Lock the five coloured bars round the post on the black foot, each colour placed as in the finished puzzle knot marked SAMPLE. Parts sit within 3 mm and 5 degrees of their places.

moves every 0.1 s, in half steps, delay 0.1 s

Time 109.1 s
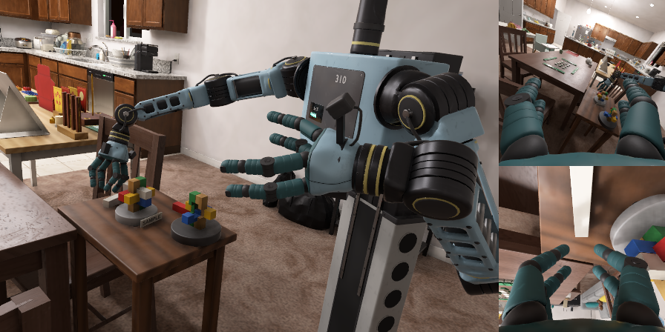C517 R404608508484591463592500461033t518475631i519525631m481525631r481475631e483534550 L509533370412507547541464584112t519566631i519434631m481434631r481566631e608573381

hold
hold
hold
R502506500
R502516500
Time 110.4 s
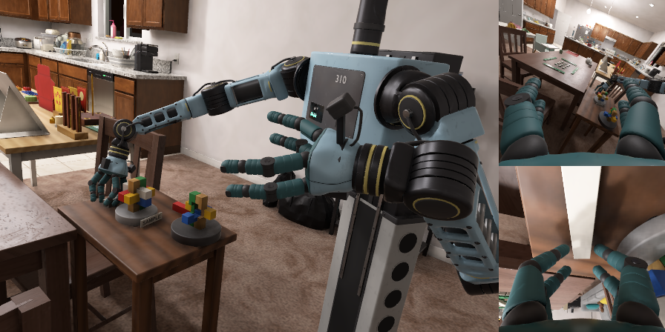C517 R404620508484591463592500460033t518475631i519525631m481525631r481475631e482539544 L509533370412507547541464584112t519566631i519434631m481434631r481566631e608573381

R502500500
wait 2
Rt500513500i500488500m500488500r500512500
hold
Rt500506500i500494500m500494500r500506500
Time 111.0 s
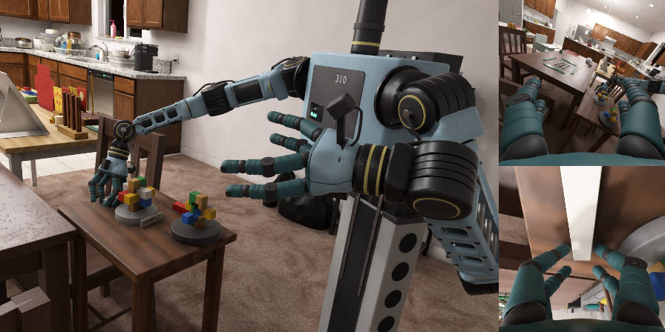C517 R404620508484591463592500460029t518478632i519523631m481523631r481477631e482540544 L509533370412507547541464584112t519566631i519434631m481434631r481566631e608573381

Rt500506496i500488495m500490496r500509496
Rt500515492i500475488m500480489r500520490
Rt500522489i500467482m500472484r500528484
Rt500522489i500467481m500477486r500523486
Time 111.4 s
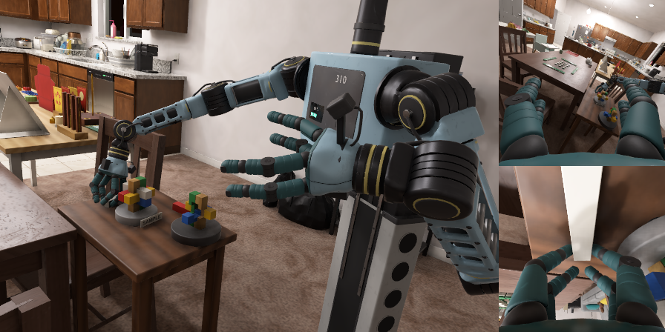C517 R404620508484591463592500460018t518483631i519517631m481508628r481492628e482540544 L509533370412507547541464584112t519566631i519434631m481434631r481566631e608573381

R502496500t500524489i500465480m500479487r500521487
R502488500m500479487
R502476500t500523489i500465479
R508454501502494500500i500464479
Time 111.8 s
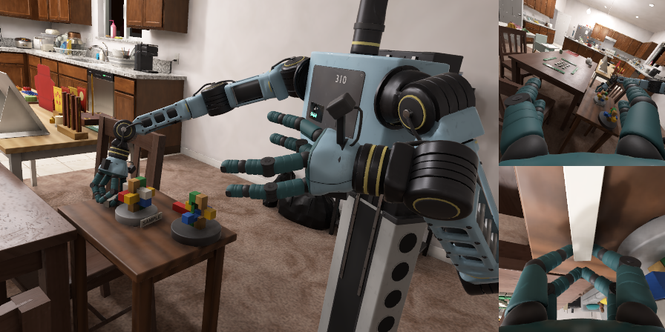C517 R404620508484591463592500460017t518485630i519517631m481505626r481495627e482539544 L509533370412507547541464584112t519566631i519434631m481434631r481566631e608573381

R518430503506488503500
R532402502509476505500
R550380503515464508500
R564368503519450509500
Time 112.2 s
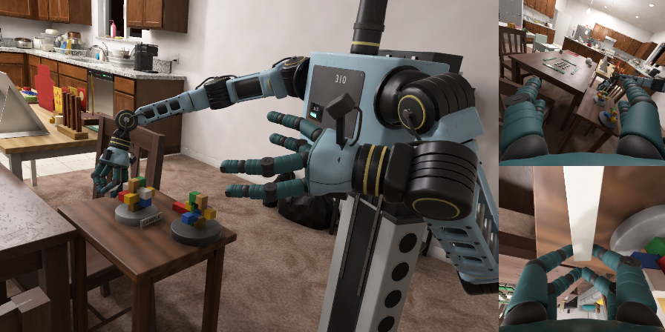C517 R406611508484592464594503466017t518484630i519517631m481505626r481495627e483534551 L509533370412507547541464584112t519566631i519434631m481434631r481566631e608573381

R578368505523440509500
R590386507527428510500
R604414507529416510500
R616444506531406508500
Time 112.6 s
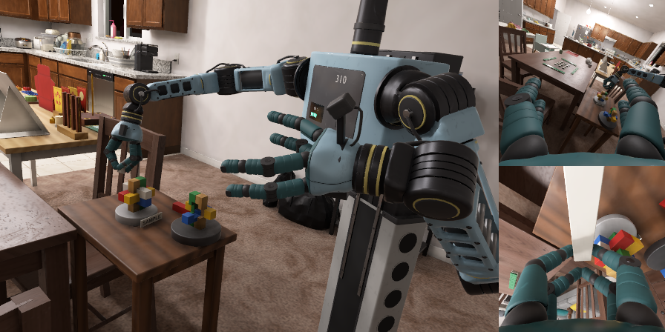C517 R419588509489596473599512502017t518485630i519517631m481505626r481495627e491523565 L509533370412507547541464584112t519566631i519434631m481434631r481566631e608573381

R626470508532396504500
R632486508532390500500
R636494509529386496500
R638498509527384494500
